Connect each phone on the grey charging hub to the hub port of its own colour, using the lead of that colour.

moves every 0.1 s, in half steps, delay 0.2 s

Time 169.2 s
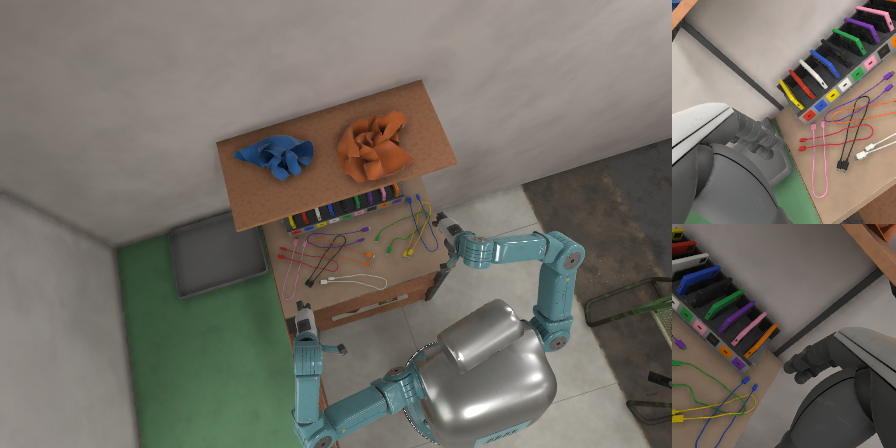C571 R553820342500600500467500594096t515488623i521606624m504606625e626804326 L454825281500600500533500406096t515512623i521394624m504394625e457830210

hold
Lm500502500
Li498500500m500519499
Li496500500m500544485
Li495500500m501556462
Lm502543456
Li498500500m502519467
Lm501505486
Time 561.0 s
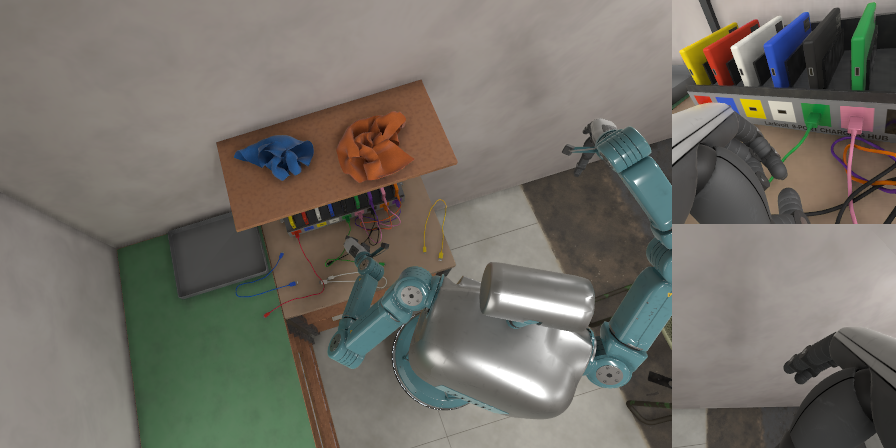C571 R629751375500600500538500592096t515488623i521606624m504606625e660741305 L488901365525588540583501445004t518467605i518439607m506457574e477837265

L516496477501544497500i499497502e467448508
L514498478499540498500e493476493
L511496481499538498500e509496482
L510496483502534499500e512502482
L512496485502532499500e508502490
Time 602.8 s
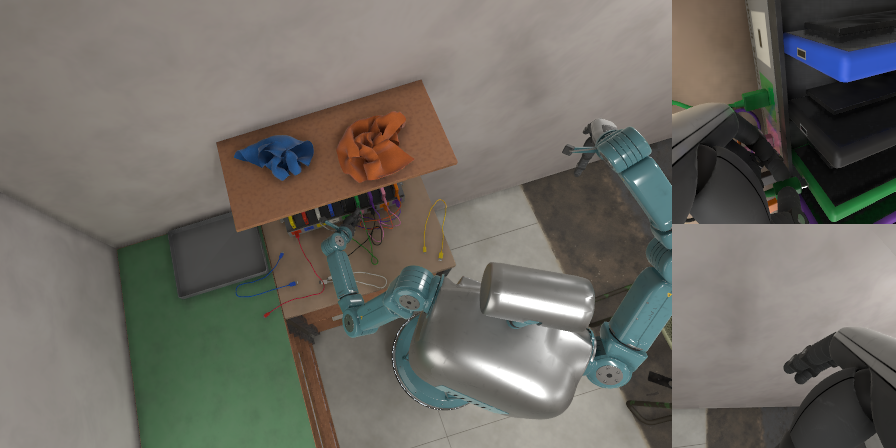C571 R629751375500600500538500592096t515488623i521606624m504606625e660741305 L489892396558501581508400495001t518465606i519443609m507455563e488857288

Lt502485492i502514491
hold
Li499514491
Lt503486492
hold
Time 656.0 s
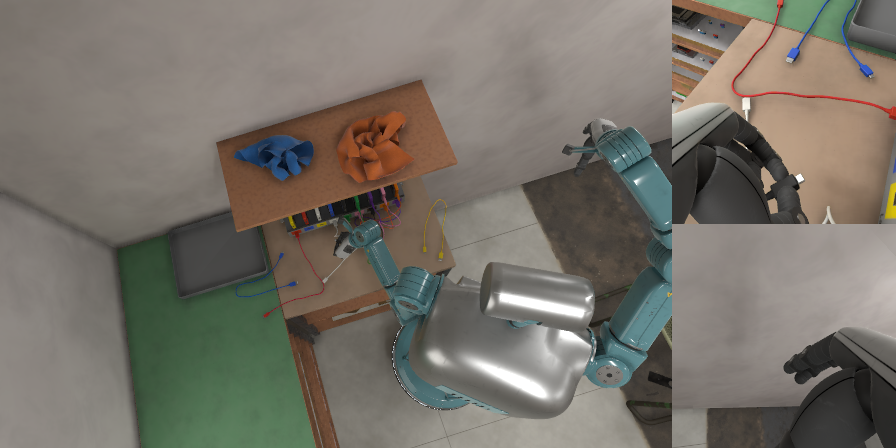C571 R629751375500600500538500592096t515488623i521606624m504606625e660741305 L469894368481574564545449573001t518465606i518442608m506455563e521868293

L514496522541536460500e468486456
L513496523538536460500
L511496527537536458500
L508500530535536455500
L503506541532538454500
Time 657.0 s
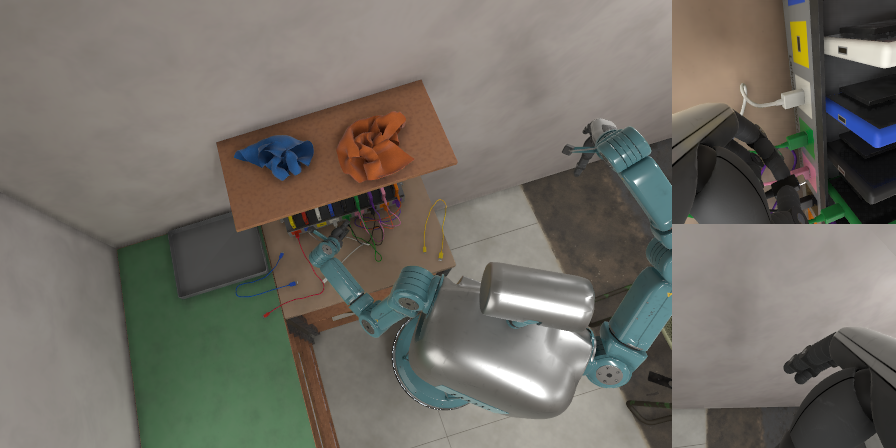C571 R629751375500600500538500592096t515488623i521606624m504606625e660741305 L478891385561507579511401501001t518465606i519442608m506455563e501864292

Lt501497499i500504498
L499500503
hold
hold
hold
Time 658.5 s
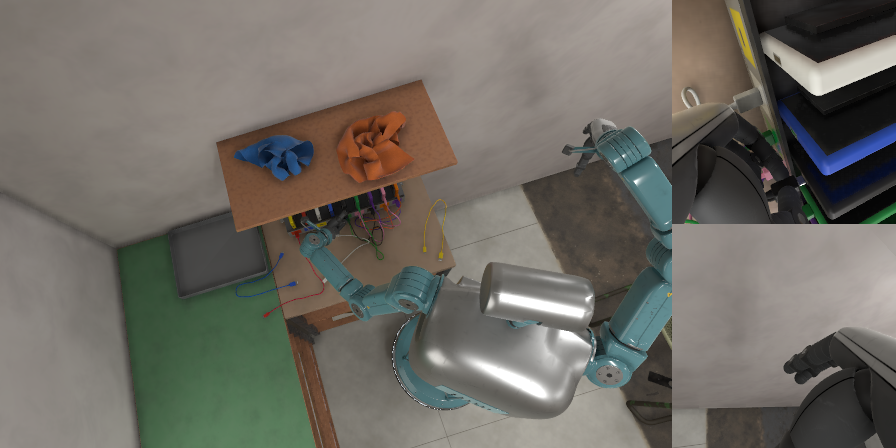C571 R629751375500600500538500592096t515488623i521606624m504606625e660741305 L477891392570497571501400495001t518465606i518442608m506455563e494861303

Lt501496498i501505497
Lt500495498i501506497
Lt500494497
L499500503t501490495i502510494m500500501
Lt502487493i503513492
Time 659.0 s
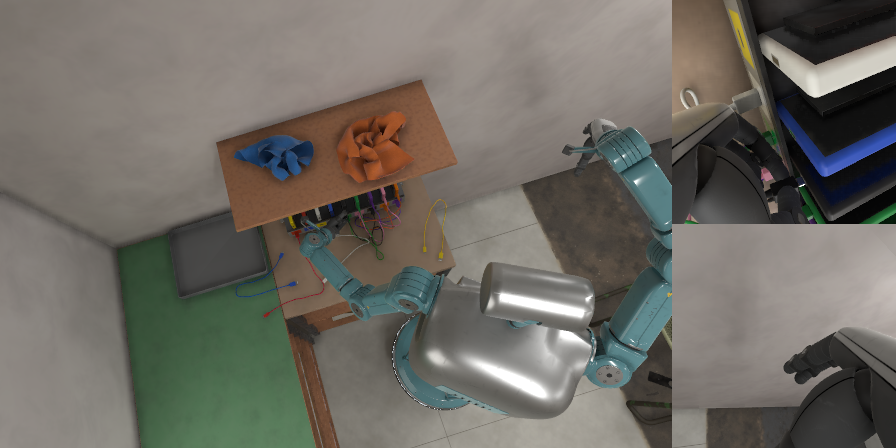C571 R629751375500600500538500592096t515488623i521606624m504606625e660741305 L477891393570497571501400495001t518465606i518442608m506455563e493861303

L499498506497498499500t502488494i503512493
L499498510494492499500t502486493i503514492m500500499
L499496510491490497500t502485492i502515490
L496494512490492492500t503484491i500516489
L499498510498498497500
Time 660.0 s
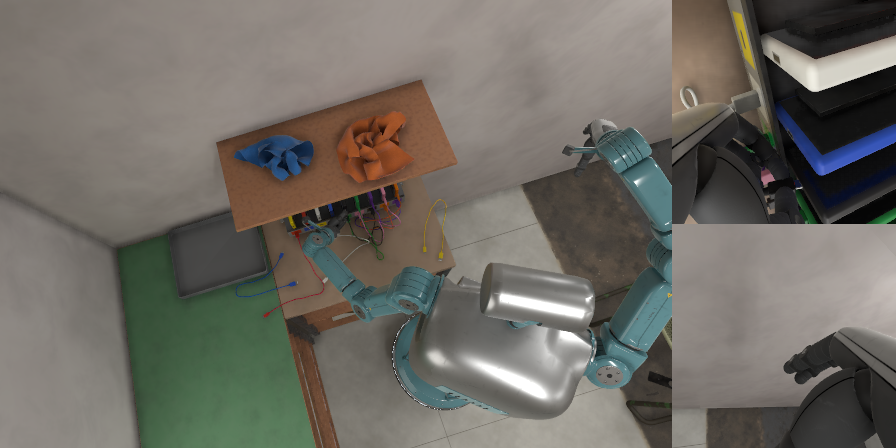C571 R629751375500600500538500592096t515488623i521606624m504606625e660741305 L477892394566500575505400496001t516464605i519442609m506455563e495862302

hold
hold
L501496504488490496500
L502494503477480494500
L503496505481484496500
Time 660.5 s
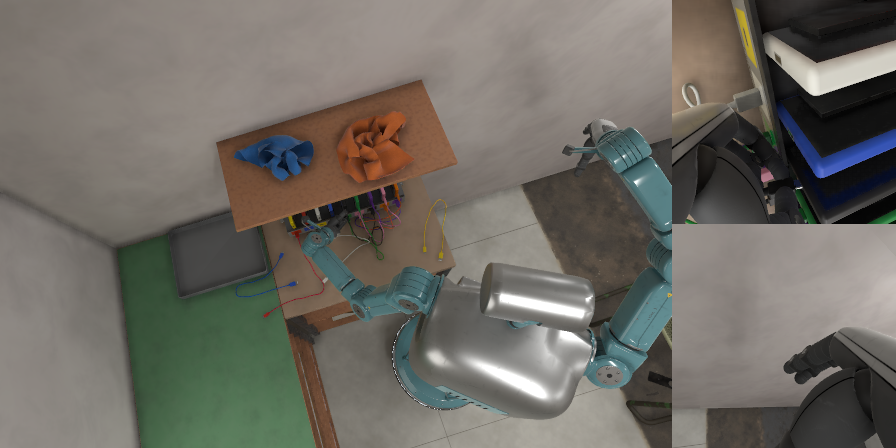C571 R629751375500600500538500592096t515488623i521606624m504606625e660741305 L477891394564502577500400502001t516464605i519442609m506455563e495862302

L501498509491494497500
L498498508493500493500
L498496508494500492500
L499498510505500504500
L499500510514500517500
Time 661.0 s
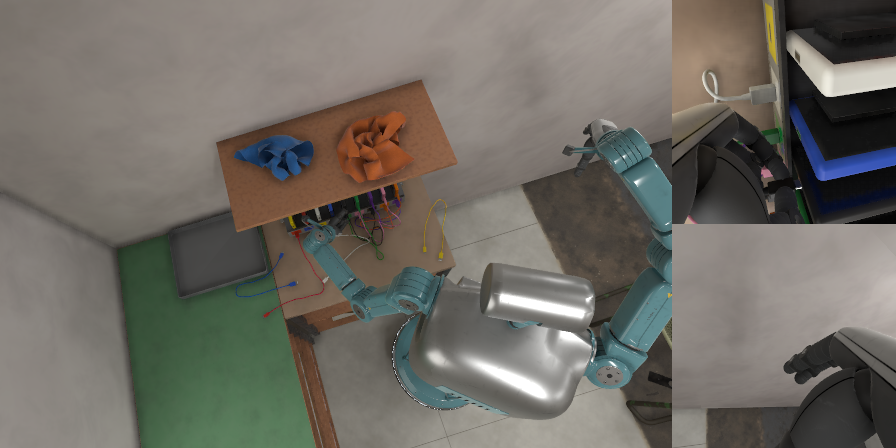C571 R629751375500600500538500592096t515488623i521606624m504606625e660741305 L477891394559508580495401513000t516464605i519442609m506455563e495862303

L498500508509500511500
L498498508498500497500
hold
L498498508498500497500t506484491
hold
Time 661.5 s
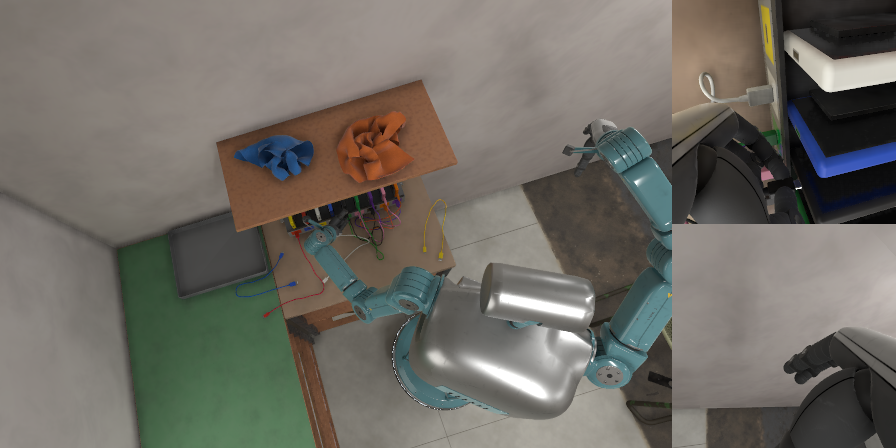C571 R629751375500600500538500592096t515488623i521606624m504606625e660741305 L477891394559507581498401510000t515464605i519442609m506455563e496863301

hold
L500498507501500504500
L501498504500498507500
L500500507
L498500511
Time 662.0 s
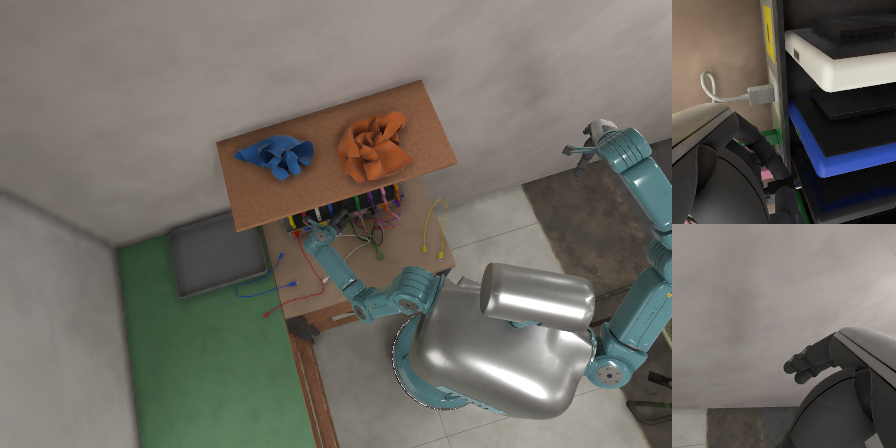C571 R629751375500600500538500592096t515488623i521606624m504606625e660741305 L477891394558508581499401510001t516464605i519442609m506455563e496862301

L498500511506500498500
L498500511511500498500
L498498511497500502500
L498496511480500506500
L498496511488500503500
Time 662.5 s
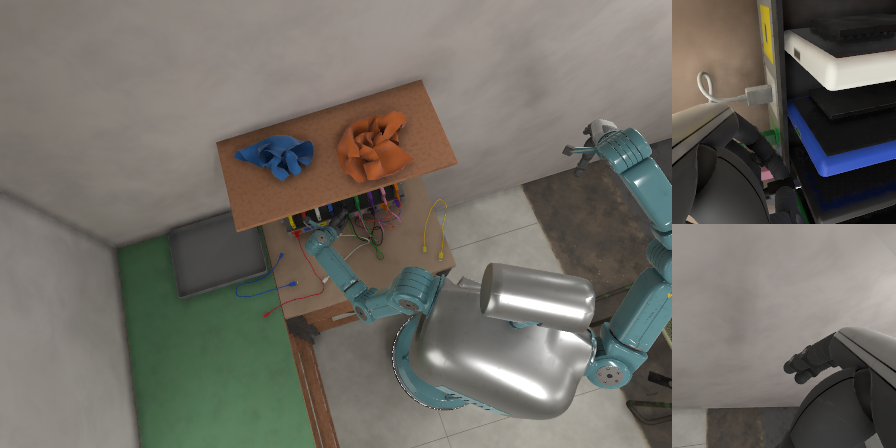C571 R629751375500600500538500592096t515488623i521606624m504606625e660741305 L477891394558506582500400507001t516464605i519442609m506455563e497863301

L497500509504500499500
L497500507511500498500
hold
hold
hold
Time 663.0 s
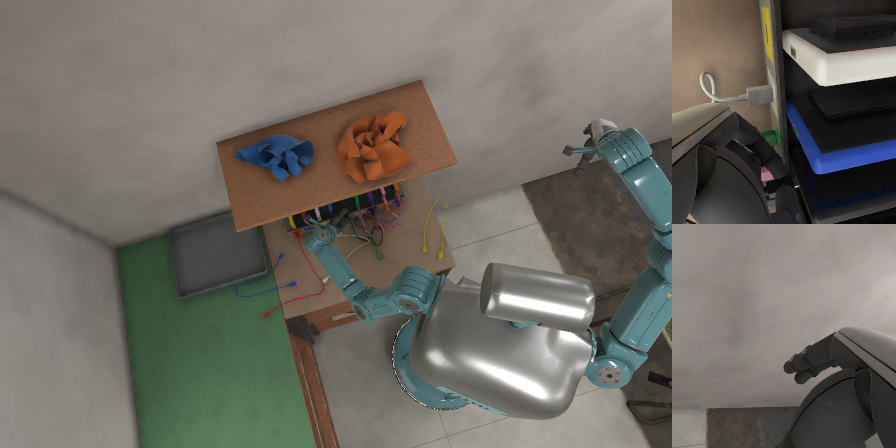C571 R629751375500600500538500592096t515488623i521606624m504606625e660741305 L477891394558510581501401511000t517464605i518442609m506455563e496862301

L497500509502504499500t505485493i504517488
L495500511503506498500
L495498511500504493500
L495498511496500491500
L495498511505500504500
L496500512514500517500
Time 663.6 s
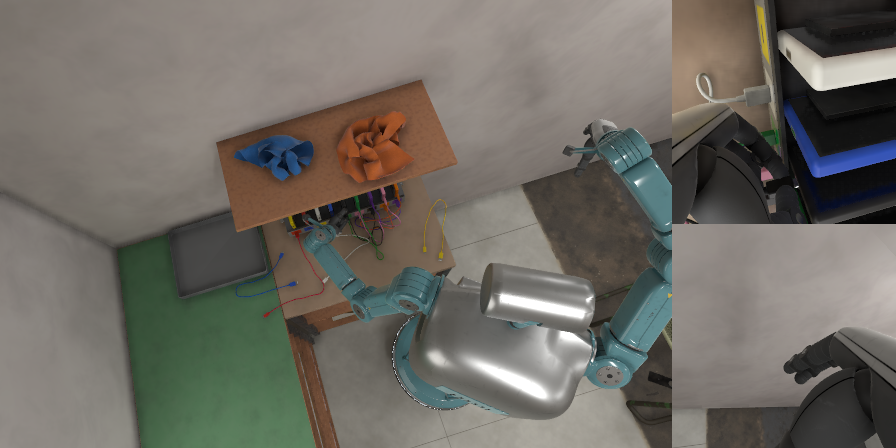C571 R629751375500600500538500592096t515488623i521606624m504606625e660741305 L477891394560508580499401511000t517464605i518442608m506455563e495862303

L496500512509500511500
L495498511498500497500
hold
hold
L497498509500500500500
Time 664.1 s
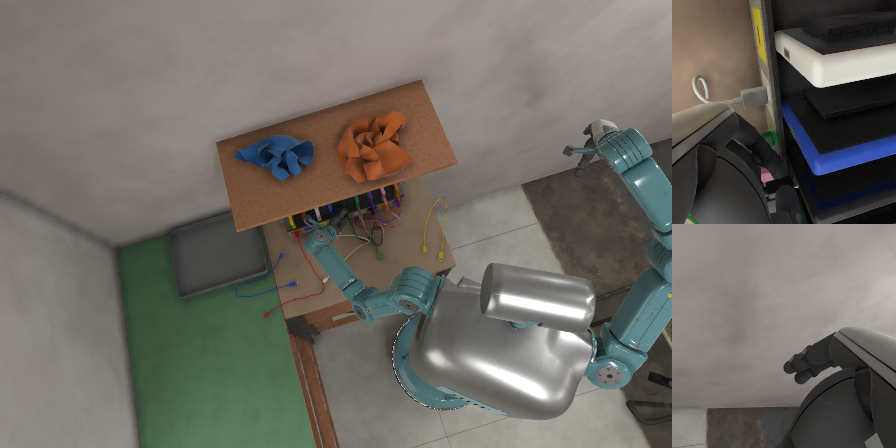C571 R629751375500600500538500592096t515488623i521606624m504606625e660741305 L477892395560507580501400508000t517464605i518442608m506455563e495862302

hold
hold
L497500507t503492497i502509495
L498500504t500499500i500501500
Lt500501500i500499500
L498500501t500502500i500498500
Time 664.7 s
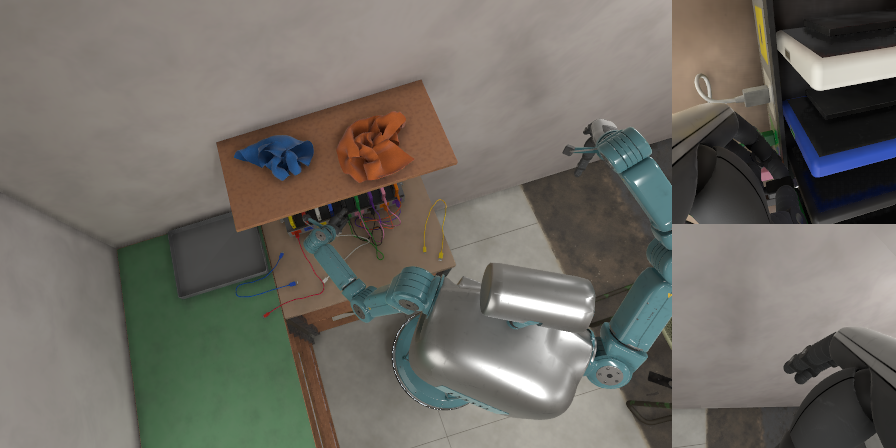C571 R629751375500600500538500592096t515488623i521606624m504606625e660741305 L477892394560508580500400509000t517464605i518442609m506455563e495862302

L504502495503508501500t501503501i500498499
L507502486504514499500
L508502480506518498500t500502500
L509502477506520498500t500499499i500499500
L509502477504520499500t500499499
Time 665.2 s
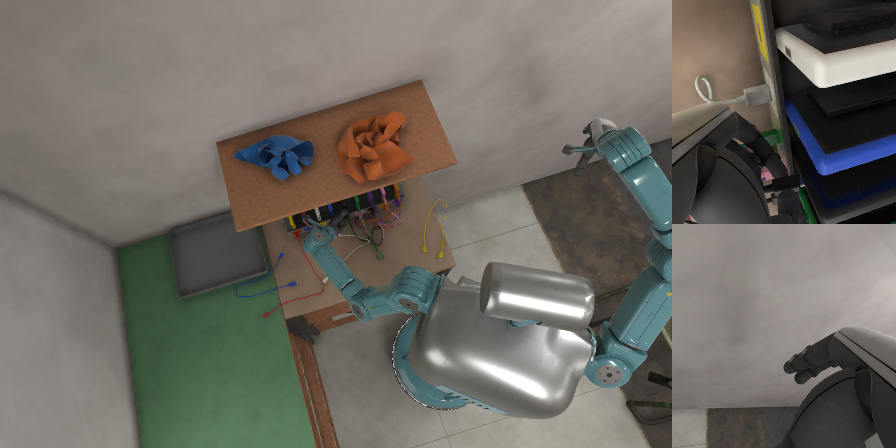C571 R629751375500600500538500592096t515488623i521606624m504606625e660741305 L478892392566505575501400506005t517467606i518439608m506455563e494862301

L507502481504518499500t501498501i500503500m500501512
Lt501496501i501505500
hold
L501500502500502500500i500505500
Li500505500
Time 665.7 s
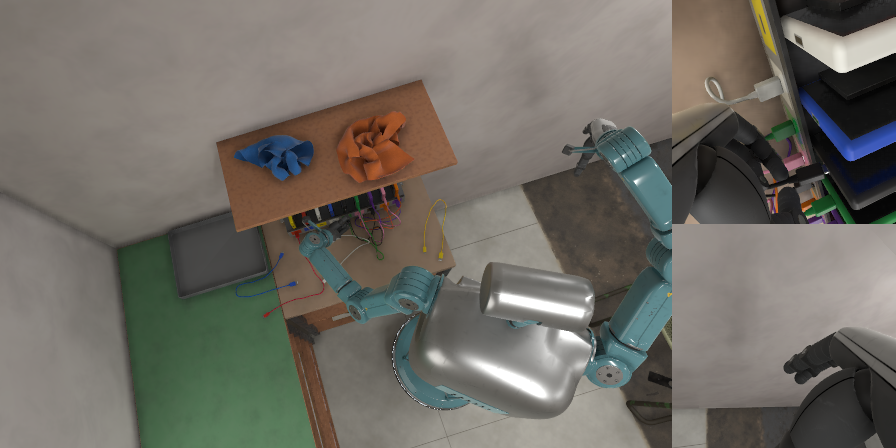C571 R629751375500600500538500592096t515488623i521606624m504606625e660741305 L480892388574502567501400503000t518464606i519442608m506457574e492861301

L501500504t500499500i500505500
Lt500498500i501505499
Lt500501500i500502499
Lt501497498i501505497m500500499
Lt501493496i502509495m500500497
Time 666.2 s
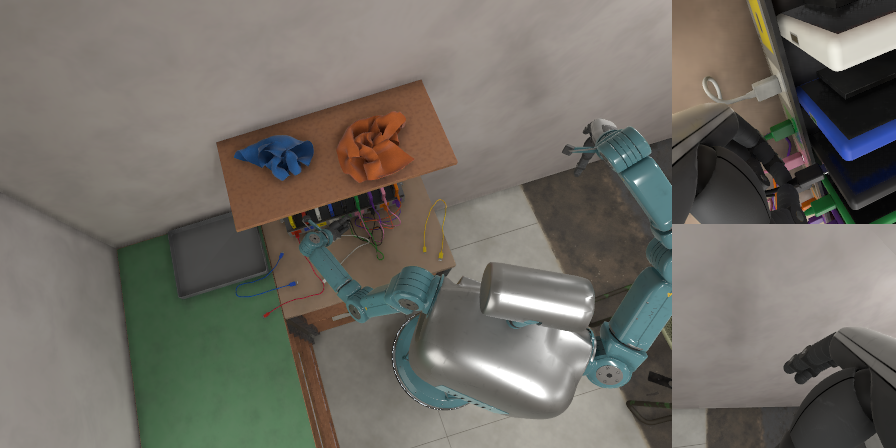C571 R629751375500600500538500592096t515488623i521606624m504606625e660741305 L480892388575502566501400503000t517462607i519447609m506456574e492860301

Lt501490494i502511493
Lm500500497
Lt501491495m500500497
L498498504t502489495i501510494m500500497
L497498509i501511493m500500497
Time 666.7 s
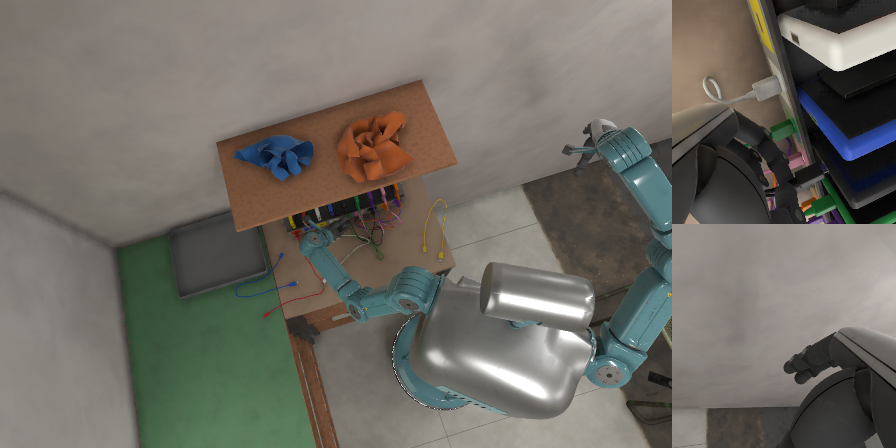C571 R629751375500600500538500592096t515488623i521606624m504606625e660741305 L480892388575502566501400503000t517462605i521449607m506456571e492860301

L496496512m500500497
L496494515t502489494m500500497
L495494518m500500497
L495494521500500500500m500500497
L493494522498500501500
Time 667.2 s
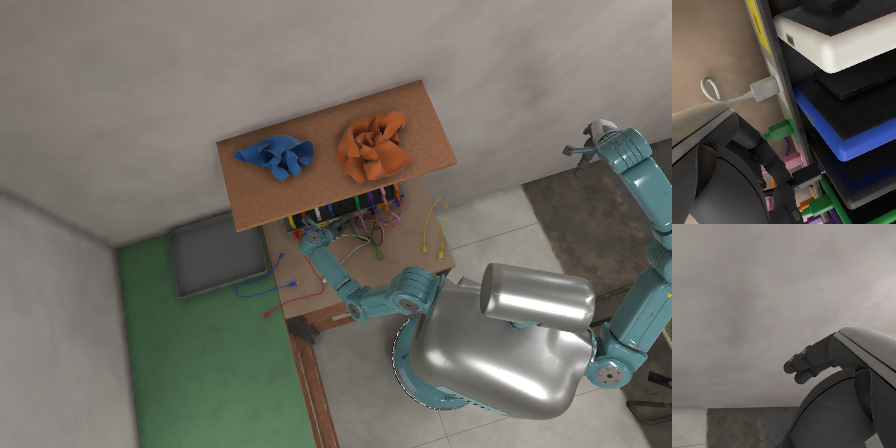C571 R629751375500600500538500592096t515488623i521606624m504606625e660741305 L480892389575502566500400503000t515461605i519448607m507456566e491860302

L494492523498498501500
L493492526497498499500t505490495m500499499
L495494525
L495490528500500500500
L496490529500500500500
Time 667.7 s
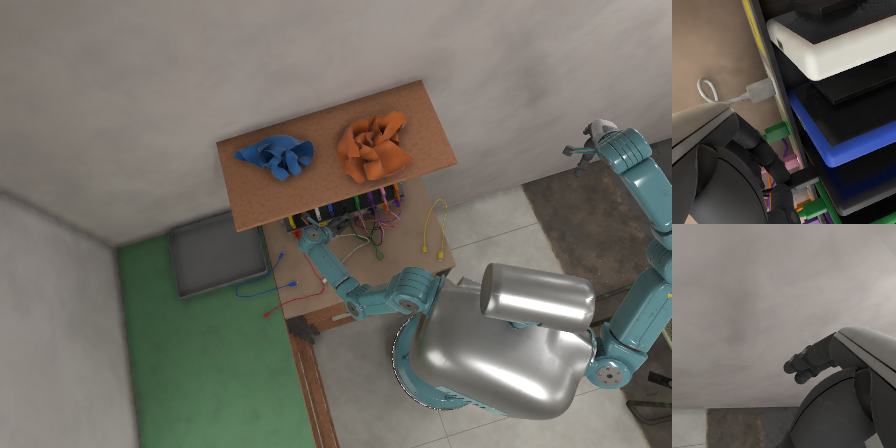C571 R629751375500600500538500592096t515488623i521606624m504606625e660741305 L479892390575504567500400507000t514460604i519448607m507456563e490860304

L494490531
hold
hold
L497494521509502503500t505491496
L499498513512502504500t505495498i502506496m500500502
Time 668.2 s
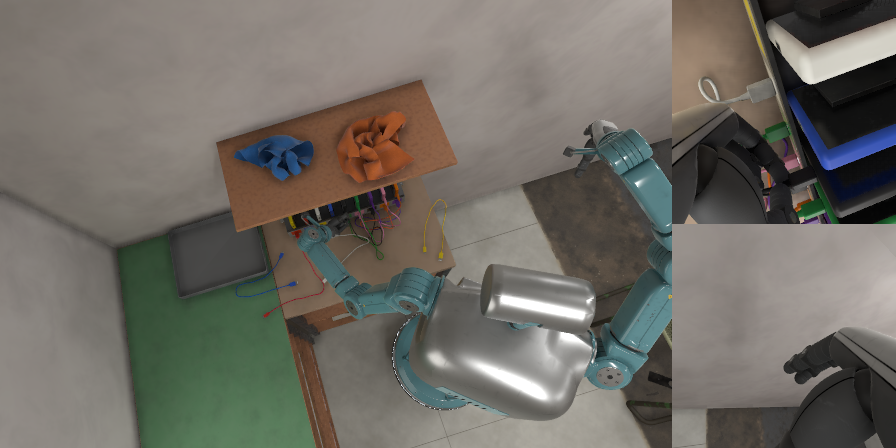C571 R629751374500600500538500592096t515488623i521606624m504606625e660741305 L479891391574505567499400509000t514460604i519447607m507455563e489859305

L501500504509500503500t504503502i500497499m500500505
L499502498507500503500t503508502i498490500m500500508
L494502492t503509503i498490501
L489502483t502508502i497491501m500500506
L482494473498504504500t501503501i499497501m500500502
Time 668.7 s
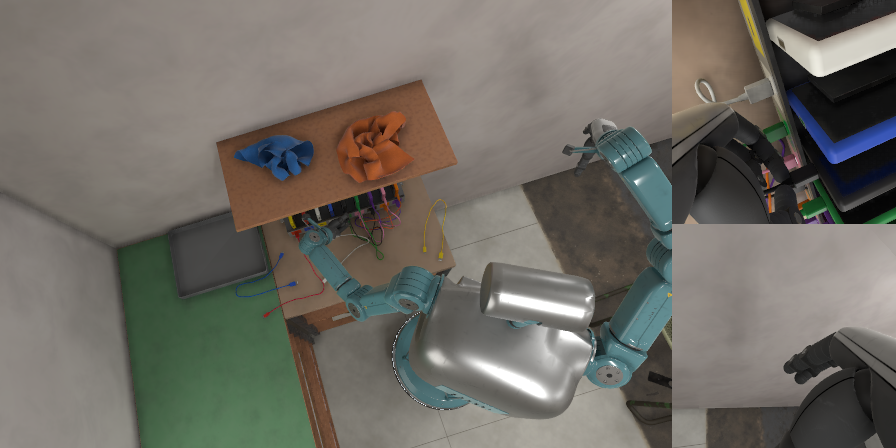C571 R629751375500600500538500592096t515488623i521606624m504606625e660741305 L479892390574502567501400502001t517465605i519442607m507456569e491860303

L479484466498508511500t500501500m500501503
L485466460498518526500i500501500
L496448455498526540500
L507442457500534550500
L517446460503540551500
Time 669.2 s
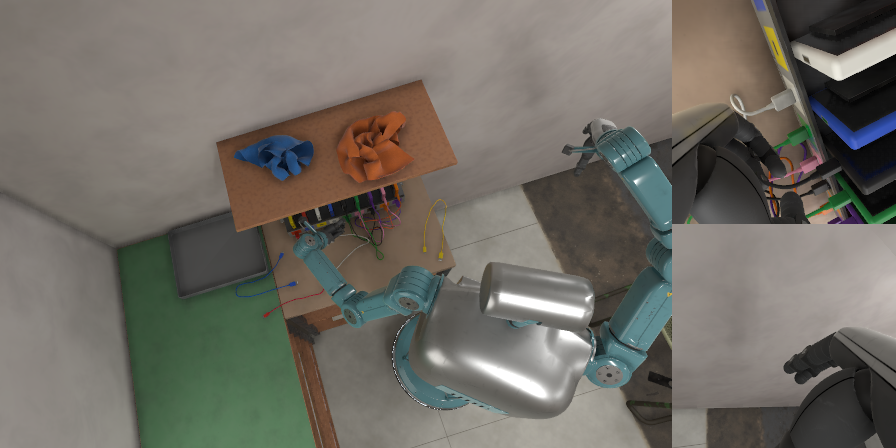C571 R629751375500600500538500592096t515488623i521606624m504606625e660741305 L475886380580517558519402503008t518470607i518436608m507457574e486857295

L527462468505546547500
L537476475506550542500
L542484479510554537500
L544486480512556535500
L544488480516554535500
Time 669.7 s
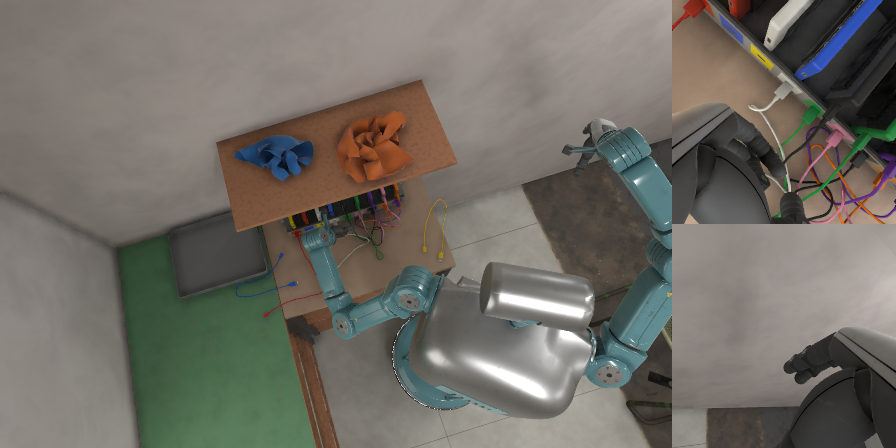C571 R629751375500600500538500592096t515488623i521606624m504606625e660741305 L482878371583547529553416485008t518470607i518437608m507457574e481852287

L544488480520554533500
L548492482522556529500
L553496486523558523500
L559500492521560517500
L563504496518562512500
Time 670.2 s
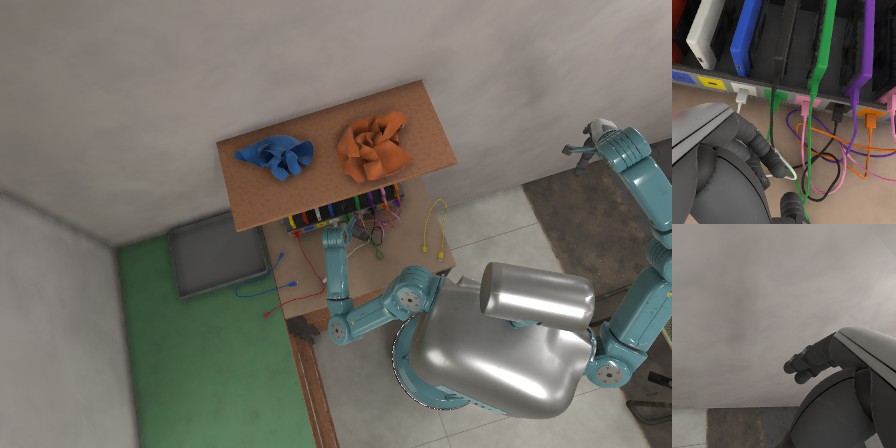C571 R629751375500600500538500592096t515488623i521606624m504606625e660741305 L493876365572570499557440444008t518470607i518437608m507457574e478849282

L567506499518562509500
L569508499519562507500
L569508499519564504500
L569508499521564503500
L567508499522564500500
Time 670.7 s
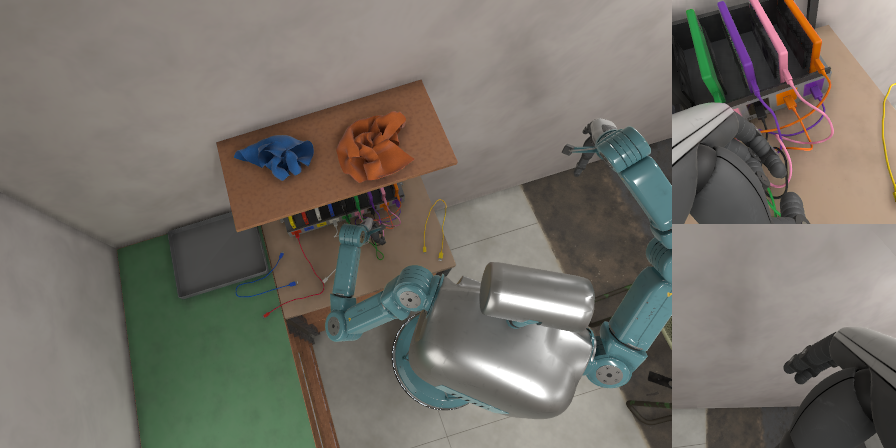C571 R629751375500600500538500592096t515488623i521606624m504606625e660741305 L512878363555579473515459410008t518470607i518437608m507457574e476847284

L568508498522562497500
L568506498520562494500e498508537
L569508499519564492500e501510545
L568510500518564491500
L568514500517564489500
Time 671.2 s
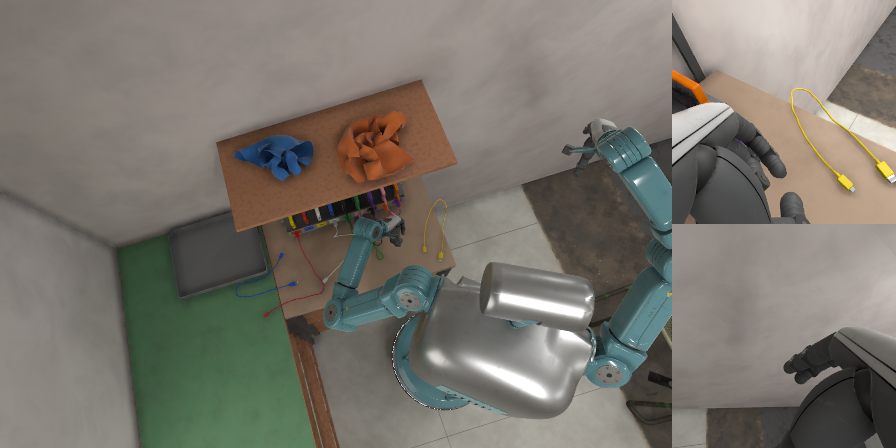C571 R629751375500600500538500592096t515488623i521606624m504606625e660741305 L529880362537585462461477411008t518470607i518437608m507457574e474848294

L566522501512564489500
L565530504507564493500
L565534507506566494500
L565536507504566492500e552522588
L565536507503566491500
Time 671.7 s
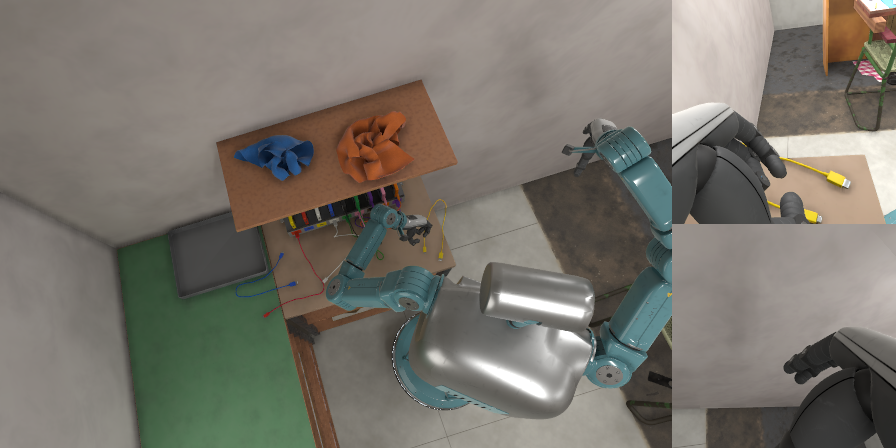C571 R629751375500600500538500592096t515488623i521606624m504606625e660741305 L545886363521586454420488442008t518470607i518437608m507457574e476849309

L565536504502566492500
L565536504502566492500
L564538503502564492500
L552542499501554494500
L538544492501540494500
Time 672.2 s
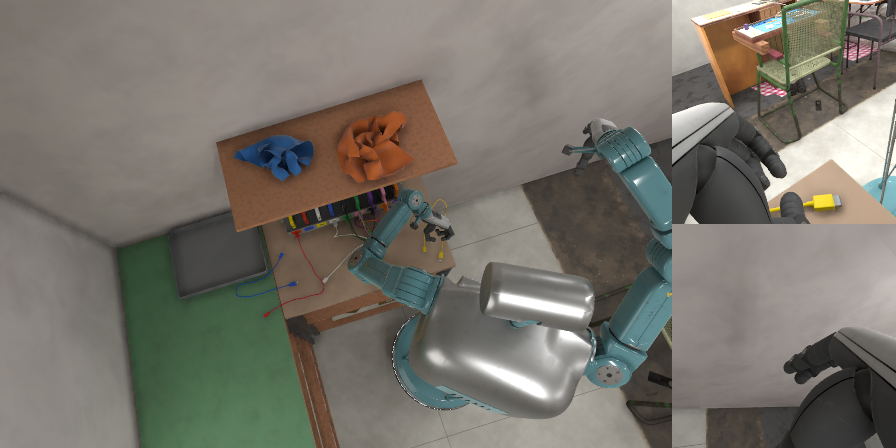C571 R629751375500600500538500592096t515488623i521606624m504606625e660741305 L561896364498586449400496498008t518470607i518437608m507457574e493854332

L519540485501522497500
L504534485
L498520489
hold
hold
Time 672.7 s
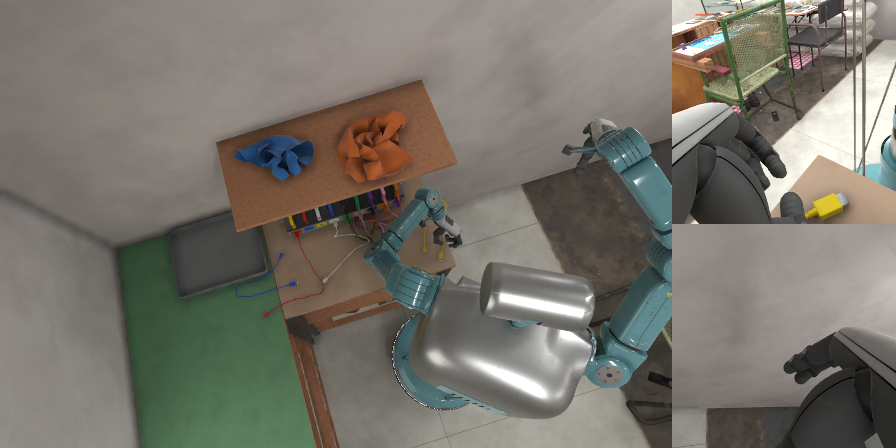C571 R629751375500600500538500592096t515488623i521606624m504606625e660741305 L567906361488586451403499523008t518470607i518437608m507457574e506856339

L500500500500500500500
hold
L498506497
L493516490
L489526483
L486534478
